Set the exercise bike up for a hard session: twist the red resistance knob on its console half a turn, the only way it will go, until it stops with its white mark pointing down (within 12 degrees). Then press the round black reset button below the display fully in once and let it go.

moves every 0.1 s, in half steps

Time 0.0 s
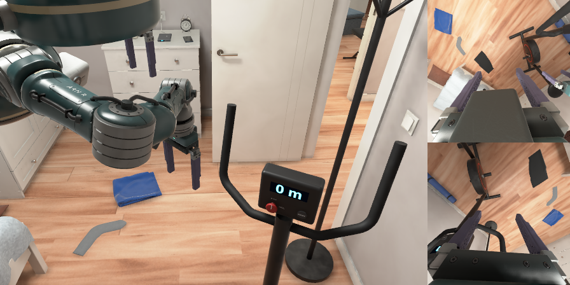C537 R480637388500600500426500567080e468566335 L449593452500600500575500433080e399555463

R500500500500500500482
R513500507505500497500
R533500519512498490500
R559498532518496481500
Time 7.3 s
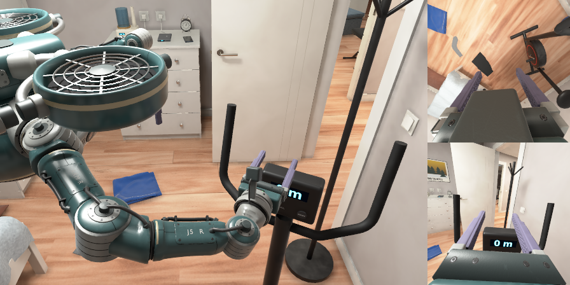C537 R536615382543500590590500457062e456603323 L449632452500600500575500433080e399594463

R500540500e500540500 L500540500e500540500
R500540500e500542500 L500540500e500540500
R500540500e500540500 L500540500e500540500
R500540500e500538500 L500540500e500540500
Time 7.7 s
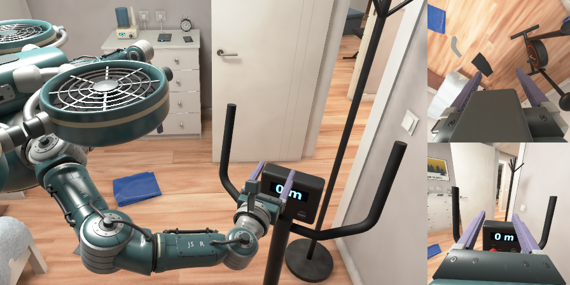C537 R536623382543500590590500457062e456612323 L449640452500600500575500433080e399601463

R500542500e500540500 L498540500e500542500
R500544500e500544500 L500544500e500544500
R500542500e500546500 L500544500e500544500
R500540500e500544500 L500542500e500542500
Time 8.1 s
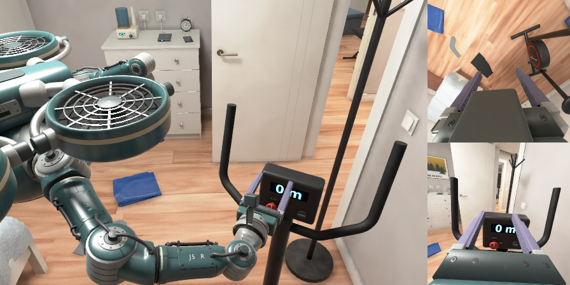C537 R536632382543500590590500457062e456620323 L449649452500600500575500433080e399610463

R500540500e500540500 L500538500e500540500
R500540500e500538500 L500538500e500538500
R500538500e500536500 L500538500e500536500
R500538500e500538500 L500538500e500538500
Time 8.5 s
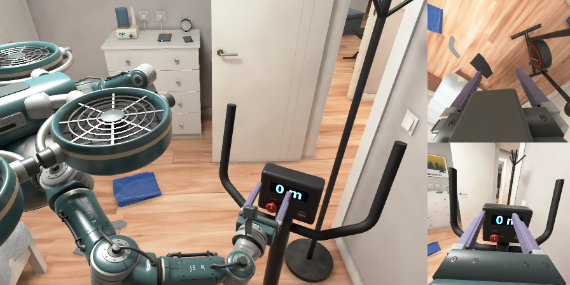C537 R536640382543500590590500457062e456628323 L449657452500600500574500433080e399618463

R500536500e500538500 L500536500e500538500
R500534500e500536500 L500536500e500536500
R500538500e500536500 L500538500e500536500
R500540500e500540500 L500538500e500538500
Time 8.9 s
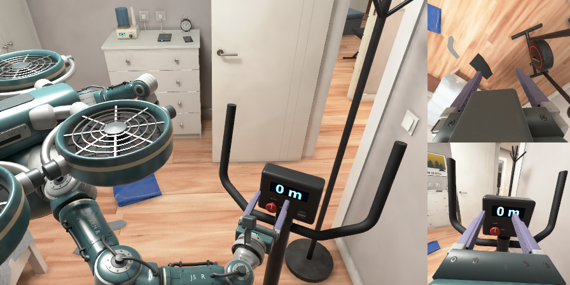C537 R536648382543500590590500457062e456636323 L449665452500600500574500433080e399626463

R500540500e500540500 L500540500e500540500
R500536500e500538500 L500538500e500538500
R500538500e500536500 L500538500e500538500
R500536500e500536500 L500534500e500534500
